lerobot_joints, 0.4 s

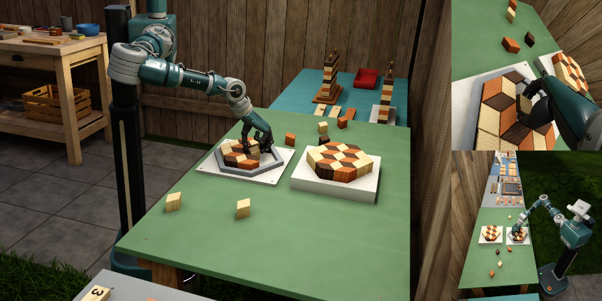R joints 60 99 -78 118 77 -43 16, 405 -396 48, -11 -2 -99, 98 15 -12, 36, tips 15 22 124, 24 73 126, 7 73 125, -10 43 56, -22 41 51. Torso joints 681. Base. Camera 298 -1746 650, 1 91 -41, 100 0 1
{"j1.pos": 60.2, "j2.pos": 99.1, "j3.pos": -77.6, "j4.pos": 118.0, "j5.pos": 76.9, "j6.pos": -43.3, "j7.pos": 16.2, "grip.pos": 38, "thumb_x.pos": 14.8, "thumb_y.pos": 21.6, "thumb_z.pos": 124.4, "index_x.pos": 23.6, "index_y.pos": 72.9, "index_z.pos": 125.5, "middle_x.pos": 6.8, "middle_y.pos": 73.1, "middle_z.pos": 125.4, "ring_x.pos": -10.4, "ring_y.pos": 43.3, "ring_z.pos": 55.6, "little_x.pos": -22.0, "little_y.pos": 41.4, "little_z.pos": 50.8, "t1.pos": 680.8, "forward.pos": 0.0, "left.pos": 0.0, "turn_left.pos": 0.0}

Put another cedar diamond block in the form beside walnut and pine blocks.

{"j1.pos": 60.6, "j2.pos": 97.9, "j3.pos": -74.5, "j4.pos": 117.0, "j5.pos": 81.7, "j6.pos": -53.9, "j7.pos": 13.7, "grip.pos": 46, "thumb_x.pos": 14.9, "thumb_y.pos": 17.3, "thumb_z.pos": 124.3, "index_x.pos": 23.6, "index_y.pos": 76.8, "index_z.pos": 125.5, "middle_x.pos": 6.7, "middle_y.pos": 76.0, "middle_z.pos": 125.4, "ring_x.pos": -10.3, "ring_y.pos": 41.8, "ring_z.pos": 62.4, "little_x.pos": -21.1, "little_y.pos": 39.1, "little_z.pos": 57.5, "t1.pos": 680.8, "forward.pos": 0.0, "left.pos": 0.0, "turn_left.pos": 0.0}
